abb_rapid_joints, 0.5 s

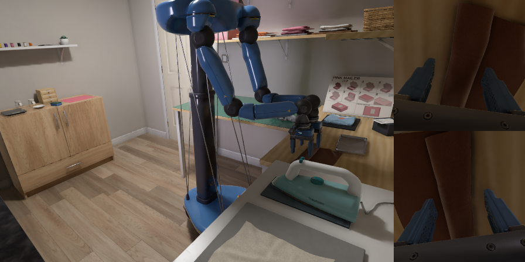R joints -23 18 81 -2 -94 -68, 525 -37 847, 7 0 -100, -100 -1 -7, 70. L joints -17 16 83 -1 -95 -73, 529 82 846, 7 0 -100, 100 1 7, 70. Torso joints 732. Base. Camera 831 -1129 1380, -63 69 -36, 76 65 -6
T_ROB_R: MoveAbsJ [-22.7,17.6,80.7,-1.7,-94.3,-68.1], vmax, fine, tool0;
T_ROB_R: g_MoveTo 70.1;
T_ROB_L: MoveAbsJ [-17.1,15.7,83.2,-1.2,-95.0,-72.7], vmax, fine, tool0;
T_ROB_L: g_MoveTo 69.7;
Set_torso [731.6];
Set_base [0.0,0.0,0.0];

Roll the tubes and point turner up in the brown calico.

T_ROB_R: MoveAbsJ [-22.6,17.7,78.3,-2.2,-90.5,-68.1], vmax, fine, tool0;
T_ROB_L: MoveAbsJ [-17.2,15.9,80.7,-1.9,-91.2,-72.6], vmax, fine, tool0;
Set_base [0.1,0.0,0.0];
